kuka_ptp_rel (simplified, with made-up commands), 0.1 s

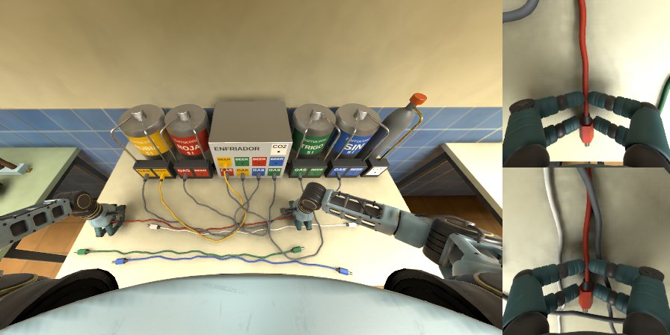R joints 30 48 -74 104 44 -70 49, 346 -196 2, 0 0 -100, 99 14 0, 2, tips 19 -8 109, 19 10 109, -19 15 108, -19 -15 108. L joints 21 78 -65 74 89 -45 -6, 323 553 5, 0 0 -100, -100 -2 0, 2, tips 19 8 109, 19 -10 109, -19 -15 108, -19 15 108. Torso joints 867. Base. Head 0 56. Camera 125 2 715, 56 0 -83, 0 -100 0

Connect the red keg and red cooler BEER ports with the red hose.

R: PTP_REL {A1 1.80, A2 -0.81, A3 0.41, A4 0.54, A5 1.45, A6 -2.09, A7 -2.40}
R: GRIP(0.0)
L: PTP_REL {A1 1.34, A2 0.67, A3 0.86, A4 2.89, A5 -1.58, A6 -2.44, A7 -1.38}
L: GRIP(0.0)
